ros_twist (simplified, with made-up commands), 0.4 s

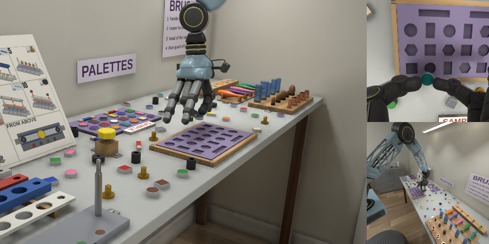R 668 11 47, -13 11 -99, 37 93 5, 18, tips 0 -23 157, 30 116 164, 0 19 160, -30 116 164. Camera 489 1177 375, 18 -94 -29, -98 -21 6

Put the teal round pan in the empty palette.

twist: {linear: {x: -0.010, y: 0.201, z: -0.013}, angular: {x: -0.02, y: 0.00, z: -0.68}}
gripper: {position: 0.016}
thumb: {thumb_x: 0.000, thumb_y: 0.000, thumb_z: 0.000}
index: {index_x: 0.000, index_y: 0.000, index_z: 0.000}
middle: {middle_x: 0.000, middle_y: 0.000, middle_z: 0.000}
ring: {ring_x: 0.000, ring_y: 0.000, ring_z: 0.000}
